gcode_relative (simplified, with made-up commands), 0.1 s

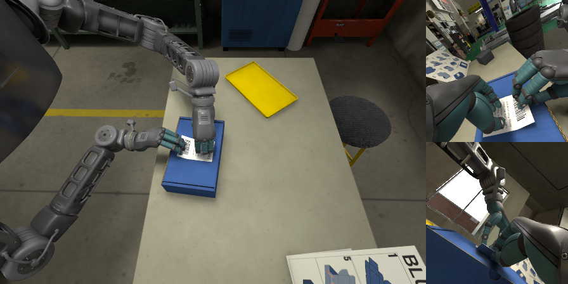R 411 49 99, 82 2 -57, 57 2 82, 0, tips 15 42 124, 22 53 125, 4 54 125, -13 50 121. L 470 58 103, -8 -6 -99, -28 96 -4, 20, tips 15 -29 124, 21 -64 125, 4 -64 125, -12 -65 122. Base. Camera 569 -244 667, -9 49 -87, 99 15 -2

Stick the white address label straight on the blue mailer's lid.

T1 G91 G1 X0.3 Y-0.4 Z-0.5
T1 M100 (ring) 0.1 -1.1 -0.4
T2 G91 G1 X-0.3 Y-1.6 Z-3.3 A0.0 B0.0 C0.0 S20.3
